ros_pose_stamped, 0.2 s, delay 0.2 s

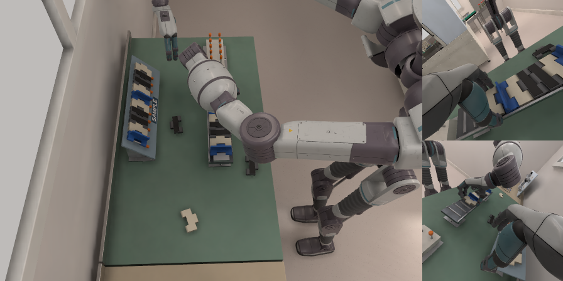R 765 -455 205, -1 0 -100, -13 99 0, 94, tips 21 0 153, 30 115 155, 6 115 155. L 575 -255 94, 8 0 -100, 100 2 8, 76, tips 21 -10 153, 30 -106 155, 6 -107 154. Base. Camera 649 669 1282, -3 -53 -85, -100 3 1
right_pose: {position: {x: 0.7646, y: -0.4552, z: 0.2047}, orientation: {x: 0.065, y: -0.998, z: 0.001, w: 0.004}}
right_gripper: {position: 0.0943}
right_thumb: {thumb_x: 0.0214, thumb_y: 0.0003, thumb_z: 0.1533}
right_index: {index_x: 0.0301, index_y: 0.1149, index_z: 0.1547}
right_middle: {middle_x: 0.0058, middle_y: 0.1151, middle_z: 0.1548}
left_pose: {position: {x: 0.5753, y: -0.2553, z: 0.0945}, orientation: {x: 0.698, y: 0.715, z: 0.029, w: 0.030}}
left_gripper: {position: 0.0763}
left_thumb: {thumb_x: 0.0210, thumb_y: -0.0101, thumb_z: 0.1532}
left_index: {index_x: 0.0299, index_y: -0.1061, index_z: 0.1546}
left_middle: {middle_x: 0.0058, middle_y: -0.1074, middle_z: 0.1545}
base: {forward: 0.0000, left: 0.0000, turn_left: 0.000}

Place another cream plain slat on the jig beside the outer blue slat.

right_pose: {position: {x: 0.7644, y: -0.4549, z: 0.2051}, orientation: {x: 0.065, y: -0.998, z: 0.001, w: 0.003}}
right_gripper: {position: 0.0945}
right_thumb: {thumb_x: 0.0213, thumb_y: -0.0002, thumb_z: 0.1533}
right_index: {index_x: 0.0301, index_y: 0.1144, index_z: 0.1547}
right_middle: {middle_x: 0.0059, middle_y: 0.1161, middle_z: 0.1548}
left_pose: {position: {x: 0.5743, y: -0.2553, z: 0.0945}, orientation: {x: 0.698, y: 0.715, z: 0.029, w: 0.030}}
left_gripper: {position: 0.0798}
left_thumb: {thumb_x: 0.0208, thumb_y: -0.0076, thumb_z: 0.1532}
left_index: {index_x: 0.0300, index_y: -0.1083, index_z: 0.1546}
left_middle: {middle_x: 0.0058, middle_y: -0.1085, middle_z: 0.1546}
base: {forward: -0.0001, left: 0.0000, turn_left: 0.000}
